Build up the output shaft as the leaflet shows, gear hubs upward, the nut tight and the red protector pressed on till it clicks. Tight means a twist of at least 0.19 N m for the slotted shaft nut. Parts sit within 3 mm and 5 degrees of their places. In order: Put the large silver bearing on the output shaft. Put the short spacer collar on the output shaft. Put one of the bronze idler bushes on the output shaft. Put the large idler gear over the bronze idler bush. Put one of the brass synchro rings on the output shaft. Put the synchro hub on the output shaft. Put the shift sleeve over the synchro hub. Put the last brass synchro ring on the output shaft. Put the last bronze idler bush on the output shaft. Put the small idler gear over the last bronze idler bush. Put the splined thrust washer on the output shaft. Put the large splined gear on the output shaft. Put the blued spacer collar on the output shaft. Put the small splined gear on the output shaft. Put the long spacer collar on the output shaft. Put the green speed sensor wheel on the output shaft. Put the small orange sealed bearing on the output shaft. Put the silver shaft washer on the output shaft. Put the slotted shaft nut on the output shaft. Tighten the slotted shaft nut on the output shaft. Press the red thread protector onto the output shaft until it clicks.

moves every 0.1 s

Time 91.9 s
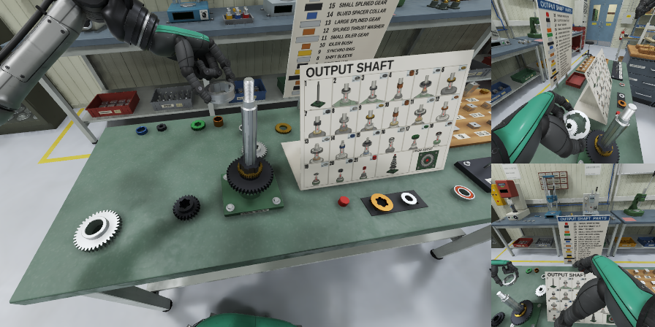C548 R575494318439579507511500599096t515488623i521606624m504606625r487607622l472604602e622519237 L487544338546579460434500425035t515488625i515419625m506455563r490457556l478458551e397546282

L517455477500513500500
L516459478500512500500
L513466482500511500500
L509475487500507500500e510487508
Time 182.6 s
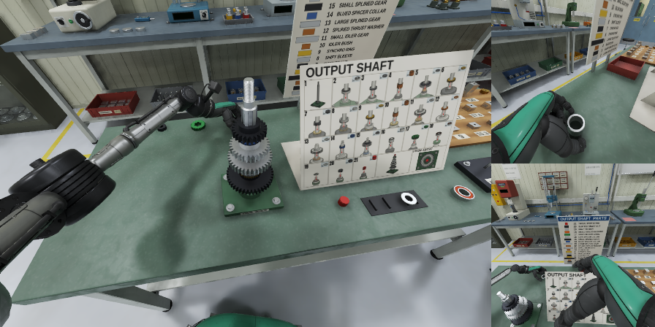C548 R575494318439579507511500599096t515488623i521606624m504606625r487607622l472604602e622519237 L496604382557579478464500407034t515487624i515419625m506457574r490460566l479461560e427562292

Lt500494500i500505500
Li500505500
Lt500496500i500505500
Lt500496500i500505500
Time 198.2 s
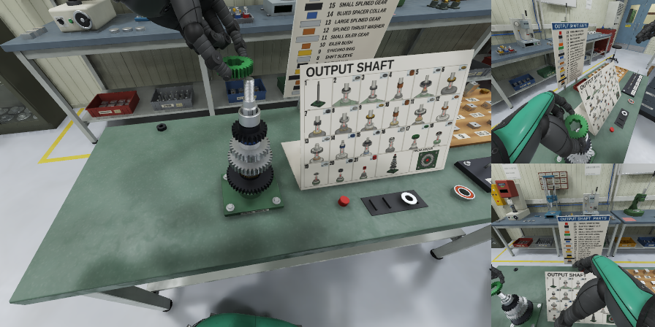C548 R575493318439579507511500599096t515488623i521606624m504606625r487607622l472604602e622519237 L497527321557579476463499407031t515487624i515425625m507455563r489458556l478458551e393536280

L519518494
L508530497
L501531499
L500522500
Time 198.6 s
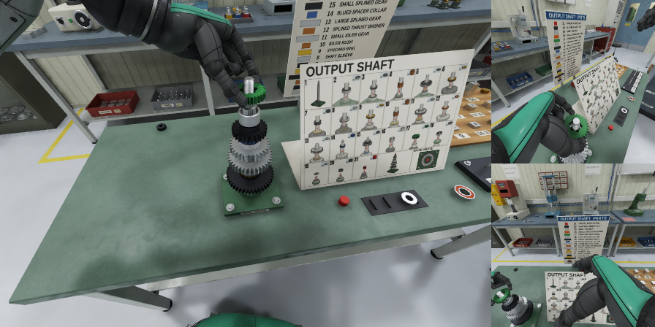C548 R575493318439579507511500599096t515488623i521606624m504606625r487607622l472604602e622519237 L501537320557579476463499407031t515487624i515425625m507455563r489458556l478458551e393539279

L500515500
L500511500
L500510500
L500509500
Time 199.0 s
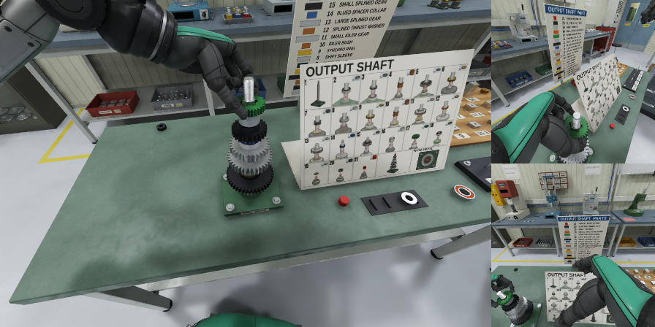C548 R575493318439579507511500599096t515488623i521606624m504606625r487607622l472604602e622519237 L501542320557579476463499407031t516487624i515425625m507455563r489458556l478458551e392541278

hold
L500502500
hold
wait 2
Re500496497
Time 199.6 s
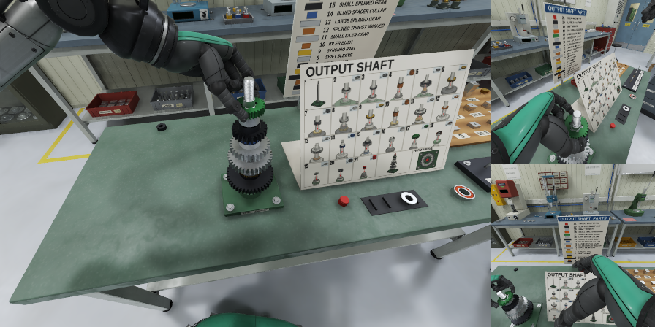C548 R575493318439579507511500599096t515488623i521606624m504606625r487607622l472604602e622519237 L501543320557579477463499407031t516487624i515425625m507455563r489458556l478458551e392541278

Re501494492
Re501492490
Re501493490
hold
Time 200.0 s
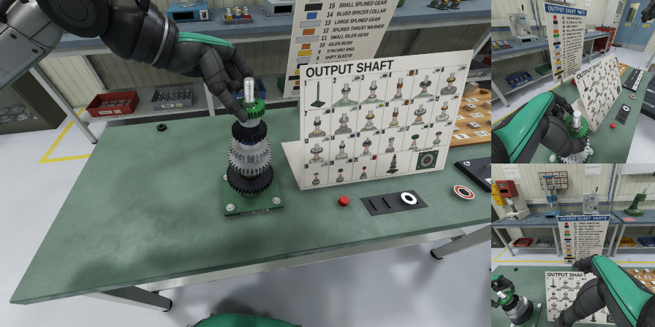C548 R575494318439579507511500599096t515488623i521606624m504606625r487607622l472604602e623516234 L501543320557579477463499407031t516487624i515425625m507455563r489458556l478458551e392542278

hold
hold
hold
Ri499500500m500490500r500497501
Ri497500500m500466493r500476499l501488505
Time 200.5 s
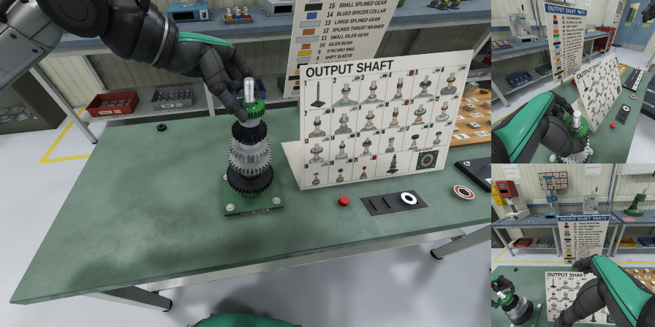C548 R575494318439579507511500599096t515488623i520606624m504599625r488604622l472604603e623516233 L501543320557579477463499407031t516487624i515425625m507455563r489458556l478458551e392542278

Ri495500500m501446471r501442481l504457504
Ri495500500m502453457r502441455l507438480
Rm502475463r502465451l505452456
Rm501493481r501491469l502480458
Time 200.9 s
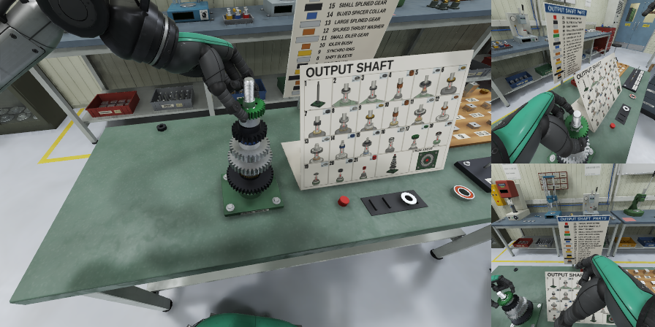C548 R575494318439579507511500599072t515488623i515605624m506544581r489540575l478538574e623516233 L501543320557579477463499407031t516487624i515425625m507455563r489458556l478458551e392542278

Rm500498493l501498479
Rm500500495
Rm500500496r501500498l501500498
Rr501500498
Rr500500498l500500498
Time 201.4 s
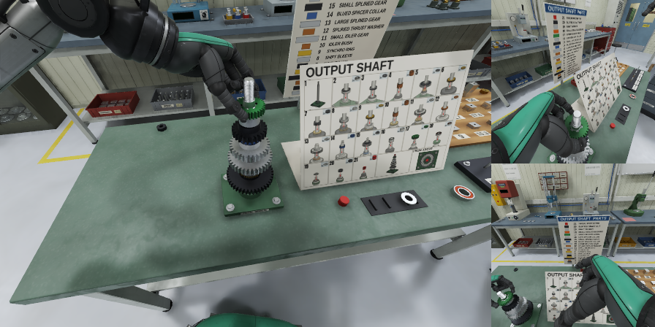C548 R575493318439579507511500599072t515488623i515605624m506544574r490540569l479538562e623516233 L501543320557579477463499407031t516487624i515425625m507455563r489458556l478458551e392542278

R501502500500501500500t500501500r500500498 Lt500488498i501511498
R504506499500504500500l500501499 L500500500t500498500i500502500
R508513498500509500500t500502501i500498501 Lt500501500i500499500
R513520496500514500500l500501499 Lt500501500i500499500
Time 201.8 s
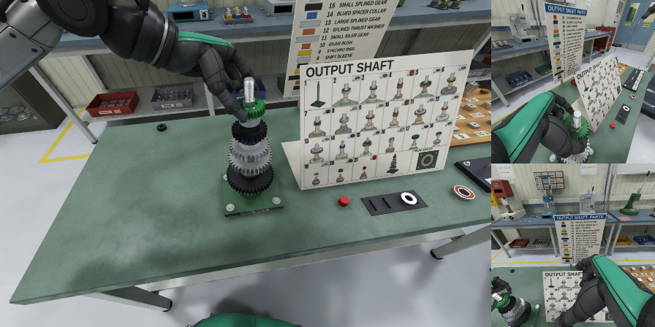C548 R576496318440579510517500599071t515489623i515605624m506544574r490540567l479539560e624517231 L501543320557579476463499407034t516489624i515424625m507455563r489458556l478458551e392541278

R516526495500517500500t500502501i500497501r500500499 Lt500501500i500498500
R518529494500519500500 L500499500t500502500i500498500
R518531494500520500500t500503501i500497501 L498498501t500507500i500491500m500501503r500501502l500501502
R517531495500520500500 L492497503t499508500i500489500m500501507r500501504l500501503
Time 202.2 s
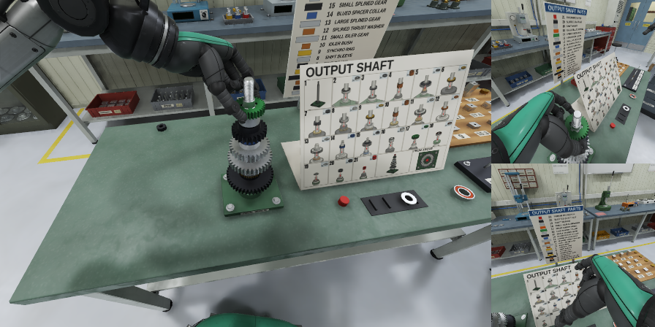C548 R583508317444579526542500591067t515491624i515602625m506544574r490540566l479539559e626524220 L500543320557579476463499407039t516492624i515420625m507456564r490458556l478458551e392541278

R517531495500520500500t500503500i500497500 L483495506t499504500m500502507r501503505l501502506
R517531495499520500500t500505501i500494501m500500499 L472492510500501500500m500500506r500501506l500501504
R517531495499521499500t500499500i500501500m500499500 L464488513500504499500m500500504l500500503
R517531495499521499500t500502500i500497500m500499500 L459486514500509500500m500499503r500499503l500500502
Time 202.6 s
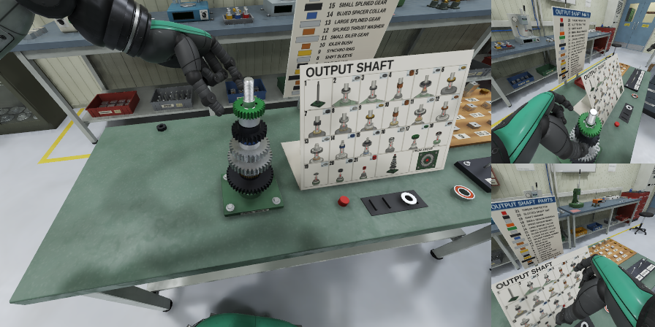C548 R591520315454579541566500575061t515495625i515598626m506544574r490540566l479539559e627529212 L490540324557579475461499408047t515496624i515412625m507457572r490460563l478460557e387541273

R517531495500520500500t500512502i500487502m500500498r500501498l500500498 L457486514500512500500r500500502
R517532495500520500500t500502500i500498500m500501500r500501500l501500500 L459487513500514500500r500500502l501500501
R517532496500520500500t500500499i500507498l500500501 L465489510500513500500l501500501e498497498
R517531496499520500500i500511497r500500501 L475492507500510500500r500500501
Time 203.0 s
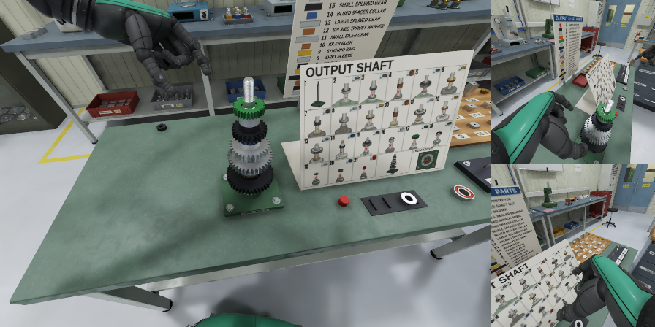C548 R598533314467579552584500553053t515499625i515590628m506544574r490541566l479539559e627533205 L474535329552579466445499416047t515496624i515411625m507456574r490460565l479460558e385540271

R517531496499521500500t500501499i500502498m500500501 L484494505500506500500l500501501
R517531495499521500500t500501500i500501499e501504500
R516532496500520500500t500512501i500494501m500500498r500500498l501500498
R517531496500520500500t500503500i500503499m500499500r499500500l501500500
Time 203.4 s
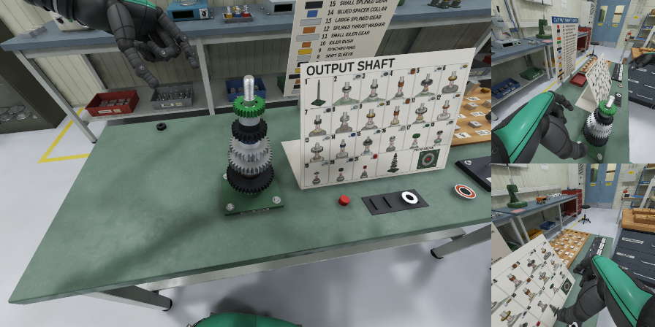C549 R606545312483579559596501527051t515502625i515592627m506544574r490541566l479539559e626533204 L470533330550578463441499419047t515496624i515411625m507456574r490460566l478461559e386539271

R517530496500521499500t500502499i500501498r500500501 L500499500m500500501
R517531496499521499500t500497499i500499498m500500501r500500501l500500501
R516532497499520500500t500512500i500491501m500500498r500500499l500500499
R516532497500520500500t500501500i500499500m500501500r500499500l500499500
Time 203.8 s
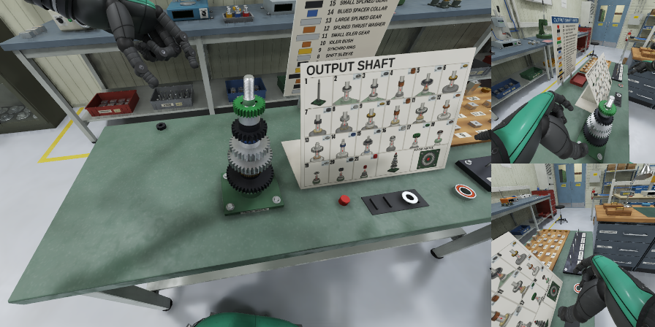C549 R614558311501579561600500499045t515506624i515589626m506543574r490540566l479539559e627533207 L470533330550579463441499419047t515496624i515411625m507456575r490460566l478461559e386539271

R516532497500521500500t500502500i500497500l500500501
R517531497500521500500i500501499m500500501r500500501l500500501
R517531497499521500500t500502500i500498500
R517531497499521500500i500497500e501499523
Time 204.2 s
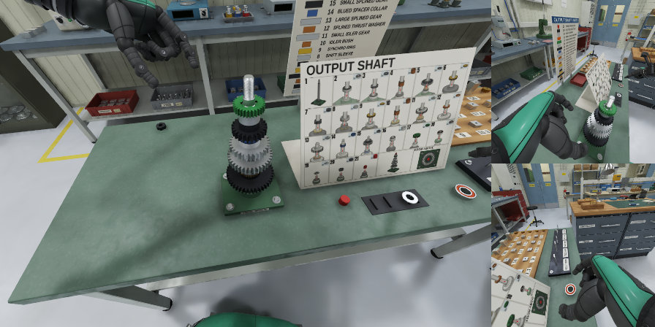C549 R621571309518579559595500470042t515509625i515587626m506544574r490540566l479539560e627533214 L470533330550579463441499419047t515496624i515411625m507456575r490460566l478461559e386539271

R516531498500520500500t500509500i500491500m500500499r500500499l500500499e500497524
R517531498500520500500t499500500i500501500m501500500
R516535497500520500500t500501500i500498500m500500501
R514539498499517500500t500502500i500495500m499500500
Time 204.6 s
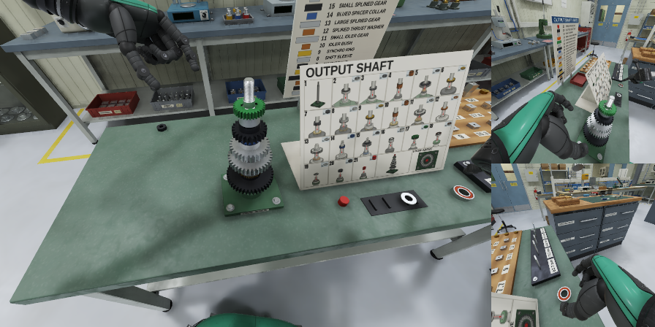C548 R629585309534579551583501444037t515512625i515584626m507544574r490540566l478539559e627534224 L470534330550579463441499419047t515496624i515411625m507456575r490460566l478461559e386540271

R511538498499513500500t500499500i500501500m499500500r500500501
R506531498500507500500t500502500i500498500
R502520499500503500500t500499500i500501500m501500500
R500509500500501500500
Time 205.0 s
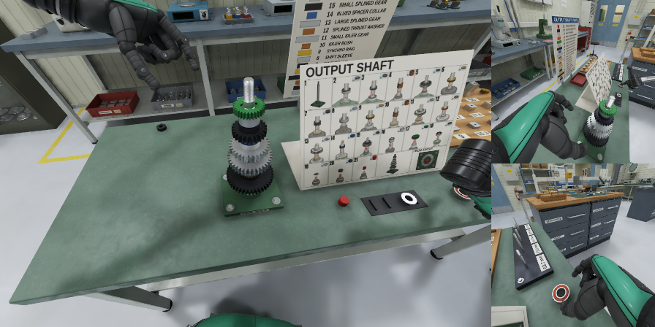C548 R632598308540579546575500434034t515513625i515581626m506544574r490540566l478539559e626536230 L470534330550579463441499419047t515496624i515411625m507456575r490460566l478461559e386540271

hold
hold
hold
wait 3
R501500500t500498500i500502500
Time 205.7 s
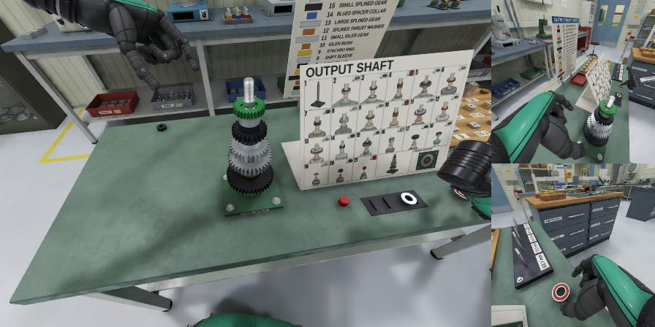C548 R632598308540579546575500434035t515513625i515581626m507544574r490540566l478539559e625536231 L470534330550579463441499419047t515496624i515411625m507456575r490460566l478461559e386540271

R502501502
R502502503t500498500
R502503504
R502503504
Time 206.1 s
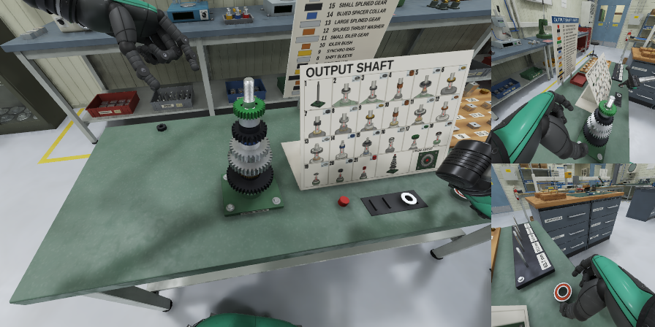C548 R633599309541579546575500434038t515511625i515583626m507544574r490540566l478539559e625537232 L470534330550579463441499419047t515496624i515411625m507456575r490460566l478461559e386540271

R502503504
R503502504
R503502504
R503503504
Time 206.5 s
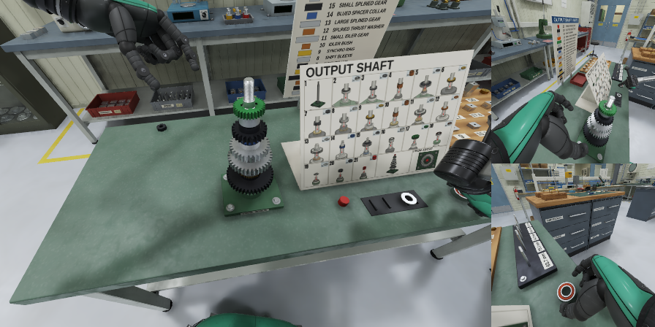C548 R634601311540579546575500434038t515511625i515583626m507544574r490540566l478539559e625537233 L470534330550579463441499419047t515496624i515411625m507456575r490460566l478461559e386540271

R502503504
R502503504
R502503504
R502503503
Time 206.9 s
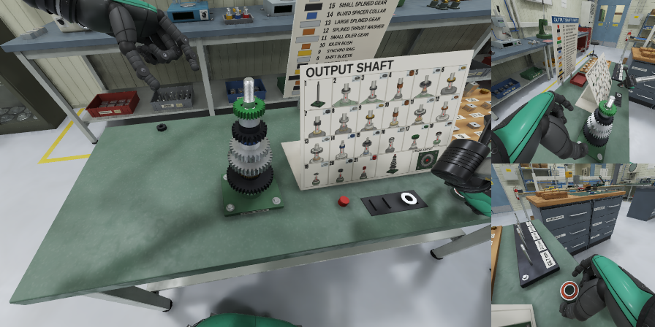C548 R635602313540579546575500434038t515511625i515583626m507544574r490540566l478539559e624537235 L470534330550579463441499419047t515496624i515411625m507456575r490460566l478461559e386540271

R501504501
R501504500
R500504500
R500504500
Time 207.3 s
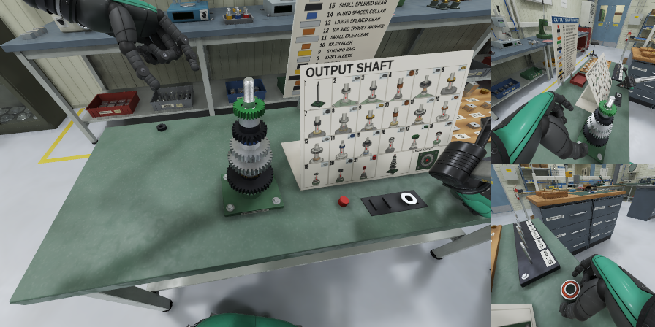C548 R635604313540579546575500434038t515511625i515583626m507544574r490540566l478539559e624538235 L470534330550579463441499419047t515496624i515411625m507456575r490460566l478461559e386540271

R500504500
R500504500
R500504500
R500500500
hold
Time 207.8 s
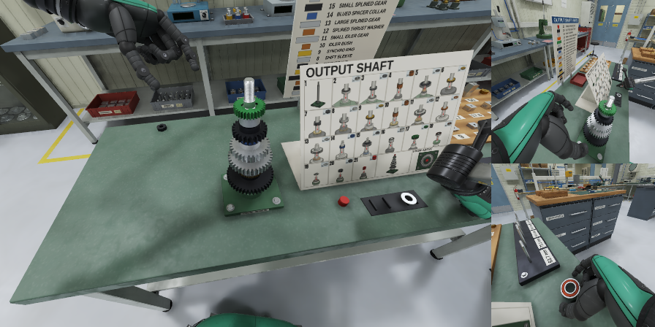C548 R635605313541579546575500434038t516511625i515583626m507544574r490540566l478539559e624538236 L470534330550579463441499419047t515496624i515411625m507456575r490460566l478461559e386540271

Ri499501499
hold
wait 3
Rt499499499
R499500500t499502500i500496501
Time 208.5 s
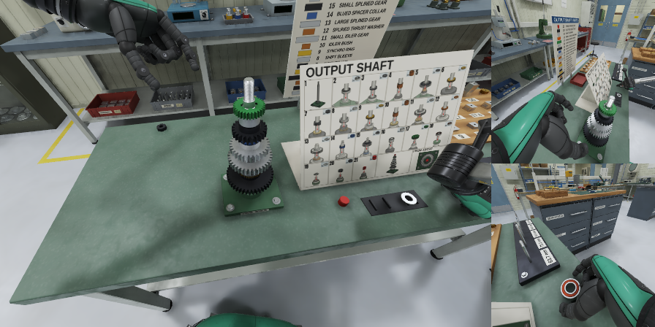C548 R635605313540579546575500434038t515510624i515584625m507544574r490540566l478539559e624538236 L470534330550579463441499419047t515496624i515411625m507456575r490460566l478461559e386540271

Rt499505500i500494501
hold
Rt500504500i500495500
Rt500503500i500493500
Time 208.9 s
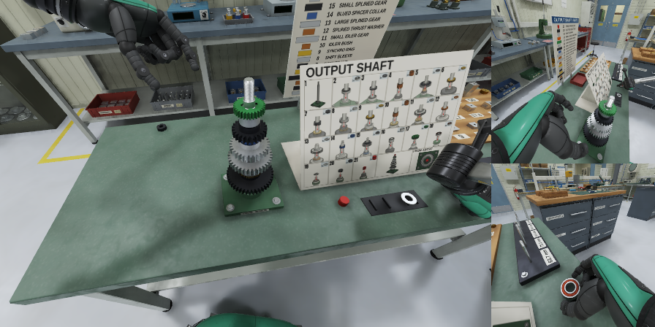C548 R635605313541579546575500434032t515515624i515578626m507544574r490540566l478539559e624538236 L470534330550579463441499419047t515496624i515411625m507456575r490460566l478461559e386540271

Rt500503500
Rt500504500i500493500
Rt500504500i500492499
R500500500501499500500t500504500i500492499
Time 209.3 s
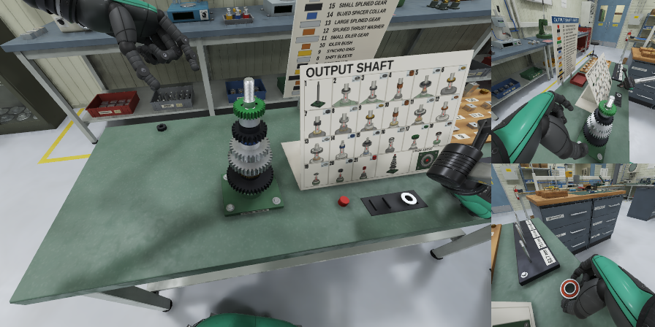C548 R635605313541579546575500434025t515518625i515572626m507544574r490540566l478539559e624538236 L470534330550579463441499419047t515496624i515411625m507456575r490460566l478461559e386540271

Rt500501500i500496499
R500500500500500500500t500509499i501491498m500500499r500501498
Rt501515497i502486496m500500497r500500497l501500497
Rt500510498i501491498r500500497
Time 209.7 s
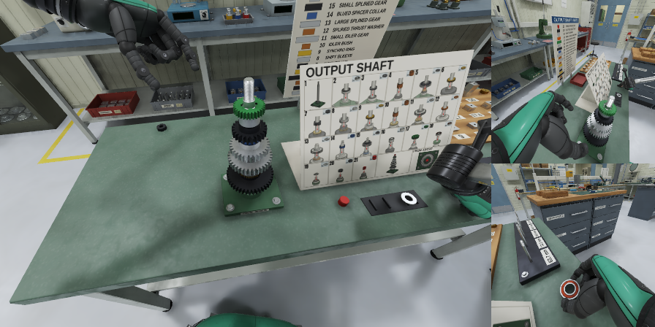C548 R635605313540579547575500434023t516519625i515570625m507544573r490540565l479539558e624538236 L470534330550579463441499419047t515496624i515411625m507456575r490460566l478461559e386540271

Rm500500497r500500497
Rm500500497r500500497l501501498
Rm500500497r500500497l501501498
hold
Rm500500497r500500497l500500498
hold
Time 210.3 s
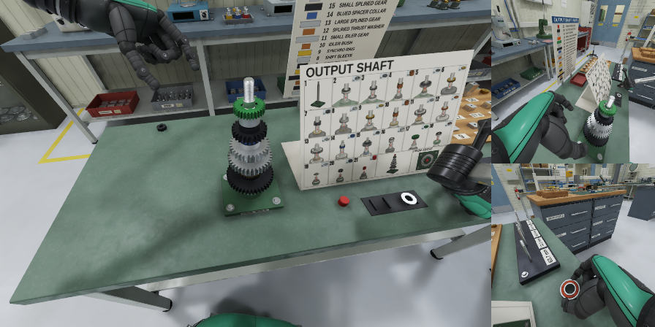C548 R635605313540579546575500434023t515518624i515570625m507544567r490540559l479540554e624538236 L470534330550579463441499419047t515496624i515411625m507456575r490460566l478461559e386540271

Rm500500497r500501497l500500498
hold
Rm500501498l500501499
Rm500501498r499501499
hold
hold
Rr500502499l500501499
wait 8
Rt500505499i501496499
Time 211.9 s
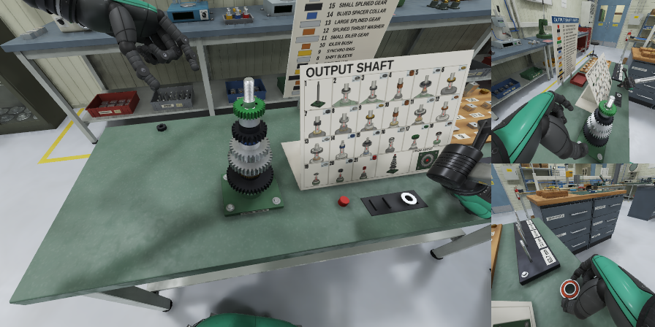C548 R635605313540579547575500434024t515518624i515570625m507545563r490543556l478542551e624538236 L470534330550579463441499419047t515496624i515411625m507456575r490460566l478461559e386540271

Rt501500500i500499500
Rt500499500i500501500
Rt500498500i500501500
Rt500498500i500502500
Rt500497500i500503500
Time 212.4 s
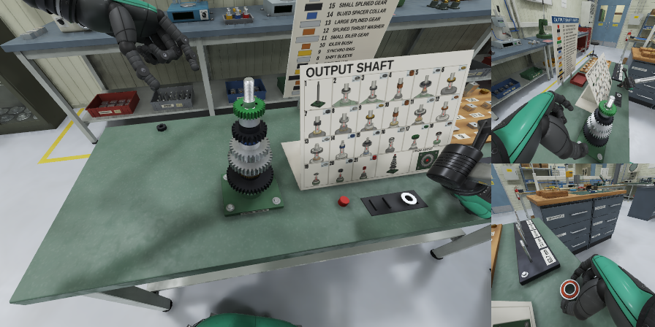C548 R635605313540579546575500434027t515516624i515572625m507545563r490543556l478542551e624538236 L470534330550579463441499419047t515496624i515411625m507456575r490460566l478461559e386540271

Rt500494500i500510500m500499504r500498504l500499503
Rt500497500i500508500m500498507r500499503
Rm500498507r500498507l501498506
Rt500501500m499500506r500500504l500499503
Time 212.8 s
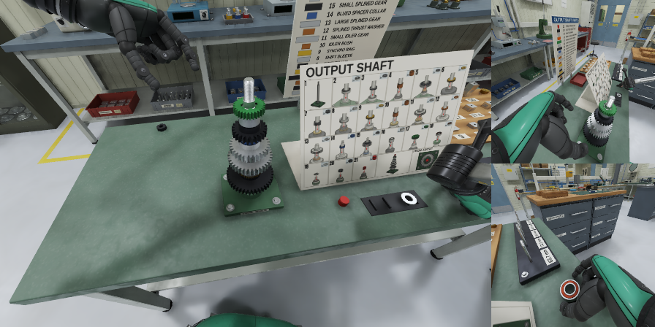C548 R635605313540579546575500434034t515512624i515580625m507543569r490541560l478540555e624538236 L470534330550579463441499419047t515496624i515411625m507456575r490460566l478461559e386540271

R500496499m499501504r500500504l500500503
R500490499m500501503r500500502l500500502
R497486497r500500502
R493485493m500500501
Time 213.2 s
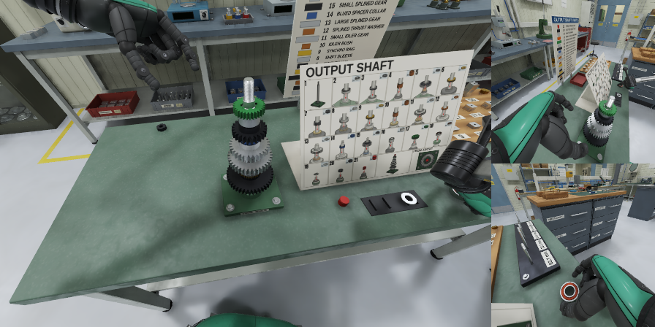C548 R634602313540579546575500434034t515513624i515580625m506543574r490541564l478540558e624537234 L470534330550579463441499419047t515496624i515411625m507456575r490460566l478461559e386540271

R491487490r500499501l501500501
R491491489r500499501
R494495492r500499501
R497498496l500499501
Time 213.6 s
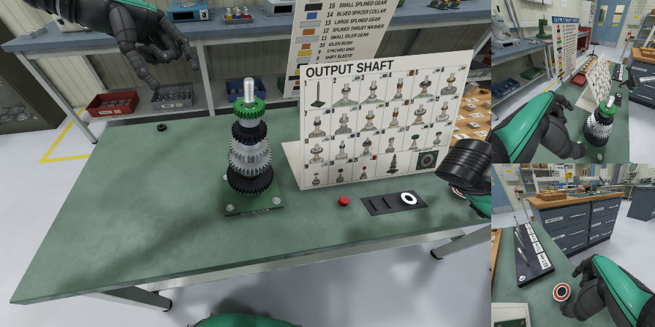C548 R631598309540579547576500434034t515513624i515580625m506543574r490540566l479540559e625537231 L470534330550579463441499419047t515496624i515411625m507456575r490460566l478461559e386540271

R499499499
hold
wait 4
R501499500500497500500
R502498499500493500500
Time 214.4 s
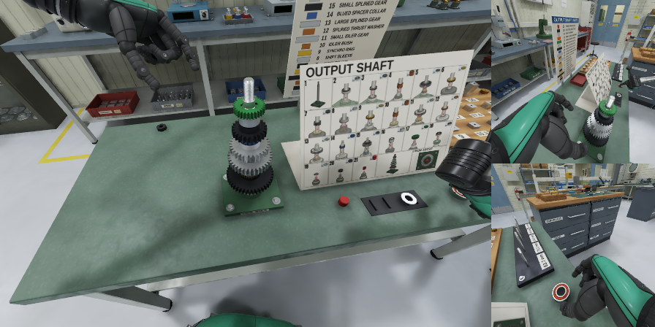C548 R631598309540579547576500435034t515513624i515580625m506543574r490540566l479539560e625537231 L470534330550579463441499419047t515496624i515411625m507456575r490460566l478461559e386540271

R503497499500488500500
R504497499501485500500
R505496499501482500500
R505496499500481500500
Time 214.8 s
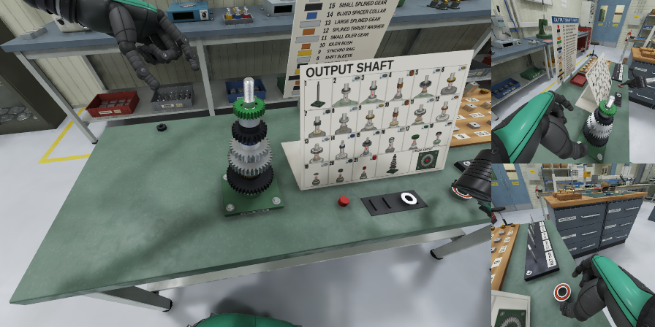C548 R632597309530579554587500452034t515513624i515580625m506543574r490540566l479539560e627536221 L470534330550579463441499419047t515496624i515411625m507456575r490460566l478461559e386540271

R505496499500480500500
R505496499500480500500
R506496499501481500500
R506496499501481500500
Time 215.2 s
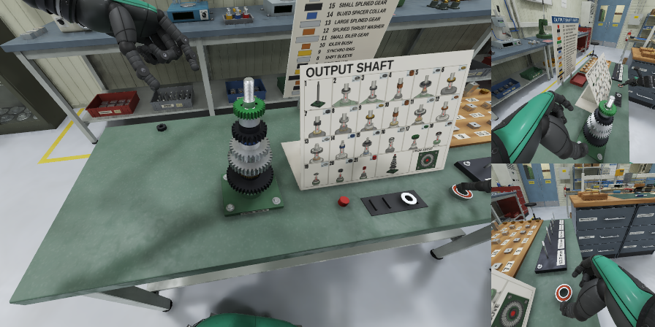C548 R634595309514579560597500477034t515513624i515580625m506543574r490540566l479539560e627536208 L470534330550578463441499419047t515496624i515411625m507456575r490460566l478461559e386540271

R506498499500481500500
R505499499500480500500
R505501500501480500500e495501475
R506502500501480500500e494502478
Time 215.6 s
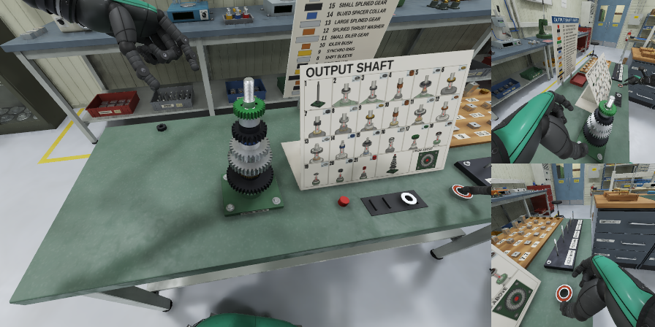C548 R635595309497579562600500505034t515513624i515580625m506543574r490540566l479539560e625535197 L470534330550578463441499419047t515496624i515411625m507456575r490460566l478461559e386540271

R506503500501481500500
R506504500500481500500
R506503500500481500500
R506503500500481500500
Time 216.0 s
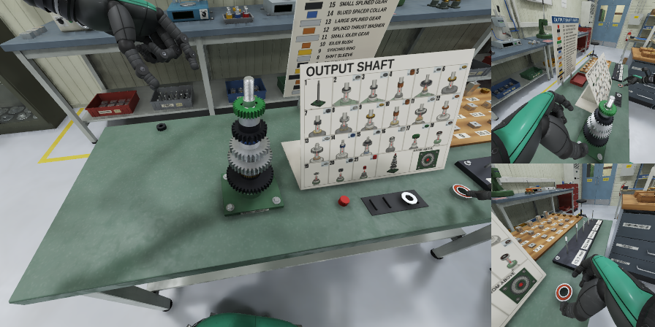C548 R637596309481579558595500532034t515513624i515580625m506543574r490540566l479539560e624534191 L470533330550579463441499419047t515496624i515411625m507456575r490460566l478461559e386539271

R506503500500482500500
R505503501500483501500
R504502501501487500500
R502501501501492500500
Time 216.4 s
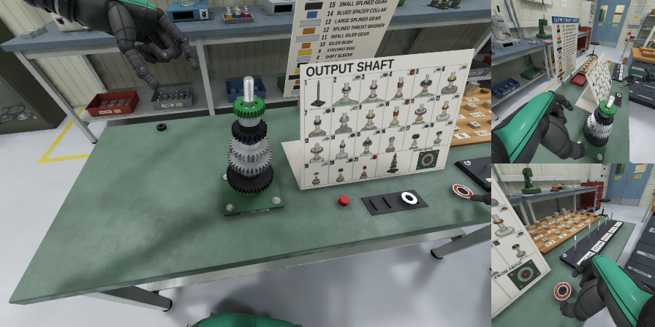C548 R638598309467579553585500553034t515513624i515580625m506543574r490540566l479539560e623531191 L470533330550579463441499419047t515496624i515411625m507456575r490460566l478461559e386539271

R501500500500496500500
hold
hold
hold
hold
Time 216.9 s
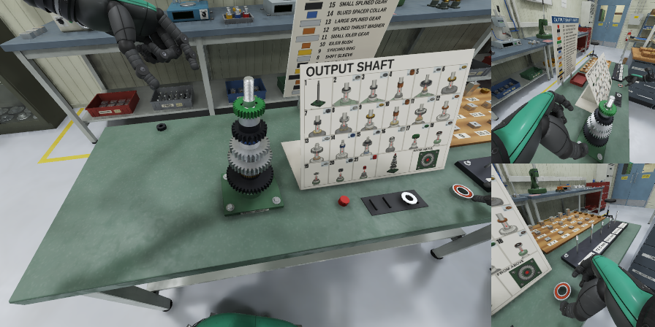C548 R638598309465579551583500556034t515513624i515580625m506543574r490540566l479539560e624530192 L470533330550579463441499419047t515496624i515411625m507456575r490460566l478461559e386539271

hold
hold
R497503503t499497500i500503500
R494507506
R492512508t500498500
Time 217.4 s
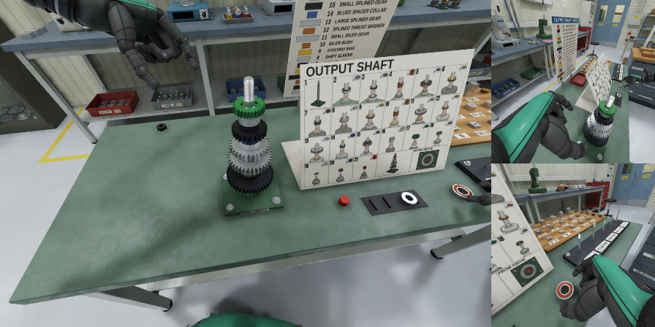C548 R637600311466579551583500556038t515510624i515583625m506543574r490540566l479539560e624531193 L470533330550579463441499419047t515496624i515411625m507456575r490460566l478461559e386539271

R493514508500500499500
R495513506
R497510503
R499506500
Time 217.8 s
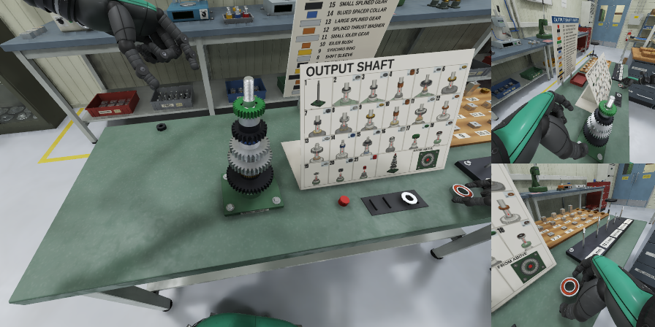C548 R635605313466579551583500556038t515510624i515583625m506543574r490540566l479539560e625533197 L470533330550579463441499419047t515496624i515411625m507456575r490460566l478461559e386539271

R500502500
hold
Rt499503500i500497500
Rt499506500i500495500
Ri500495500
